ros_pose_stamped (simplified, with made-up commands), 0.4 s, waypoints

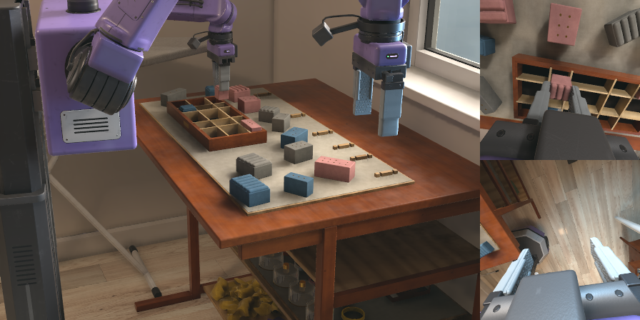R 476 -489 318, 0 0 -100, 0 -100 0, 94. L 419 485 102, 0 0 -100, 19 -98 0, 32. Base. Camera 45 -1490 679, 20 91 -37, 98 -21 -1
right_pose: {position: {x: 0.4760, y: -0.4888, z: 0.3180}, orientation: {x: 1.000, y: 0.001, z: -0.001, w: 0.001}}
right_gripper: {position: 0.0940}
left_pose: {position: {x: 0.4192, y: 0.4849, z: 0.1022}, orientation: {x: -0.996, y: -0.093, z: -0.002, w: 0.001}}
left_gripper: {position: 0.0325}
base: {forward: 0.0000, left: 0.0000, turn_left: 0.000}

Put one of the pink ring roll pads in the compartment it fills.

left_pose: {position: {x: 0.4182, y: 0.4844, z: 0.0745}, orientation: {x: -0.996, y: -0.093, z: -0.002, w: 0.001}}
left_gripper: {position: 0.0228}
